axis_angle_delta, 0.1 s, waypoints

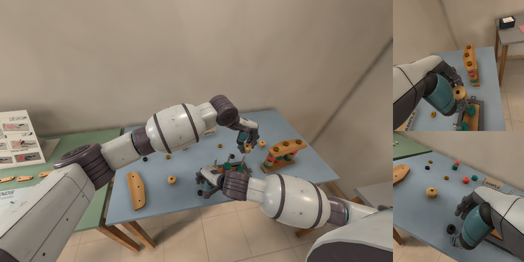R 451 -143 831, 0 23 -97, 100 0 0, 51, tips 21 22 153, 34 93 154, 9 94 154. L 507 -357 998, -21 -9 -97, -41 91 1, 32, tips 21 -31 153, 34 -83 155, 9 -84 154. Camera 138 -23 1528, 69 -19 -70, -27 -96 0

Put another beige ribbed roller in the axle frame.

right position: 0.1 0.0 0.0; rotation: -0.19 -0.93 0.33 0.3; gripper: 5.1; thumb: 0.0 -0.1 0.0
left position: -0.3 -0.4 -1.4; rotation: -0.98 -0.07 -0.19 0.5; gripper: 1.6; thumb: 0.1 -1.4 -0.3; index: -0.1 0.7 -0.2; middle: 0.0 0.5 -0.2
